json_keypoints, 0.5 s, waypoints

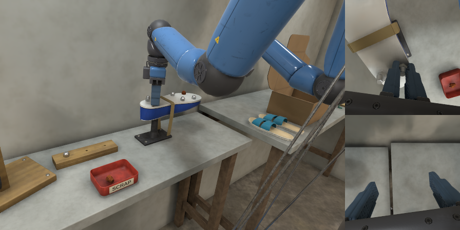R 432 -383 193, 43 -21 -88, -7 -98 20, 94. L 524 10 164, 0 0 -100, -71 70 0, 15. Camera 36 544 431, 55 -73 -40, -77 -64 10
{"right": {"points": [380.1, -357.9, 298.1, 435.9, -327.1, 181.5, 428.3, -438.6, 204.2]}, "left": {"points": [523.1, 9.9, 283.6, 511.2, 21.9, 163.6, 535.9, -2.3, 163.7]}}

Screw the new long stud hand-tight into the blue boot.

{"right": {"points": [380.3, -358.0, 298.0, 436.0, -327.3, 181.4, 428.4, -438.8, 204.1]}, "left": {"points": [524.2, 10.0, 283.3, 525.8, 19.5, 163.3, 521.8, -0.1, 163.4]}}
